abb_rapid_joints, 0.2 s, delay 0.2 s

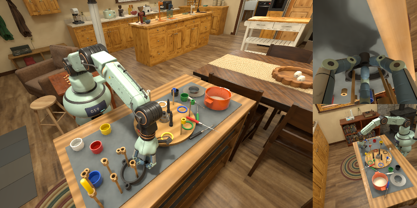R joints -3 58 52 -13 63 69, 659 -11 62, 1 -19 -98, 50 -85 17, 15, tips 0 -17 145, 12 10 145, -12 7 144. Torso joints 284. Base. Camera 973 -177 639, -62 49 -61, 65 75 -6
MoveAbsJ [-3.1,57.9,52.1,-12.7,63.3,68.7], vmax, fine, tool0;
g_MoveTo 15.4;
Set_thumb [0.0,-17.0,145.4];
Set_index [12.5,10.1,145.2];
Set_middle [-12.1,7.2,144.0];
Set_torso [284.5];
Set_base [0.0,0.0,0.0];

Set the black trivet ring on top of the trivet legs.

MoveAbsJ [-3.2,57.0,53.8,-12.9,62.3,67.6], vmax, fine, tool0;
g_MoveTo 12.3;
Set_thumb [0.0,9.0,130.4];
Set_index [-13.4,-12.0,122.2];
Set_middle [12.9,-7.8,125.0];
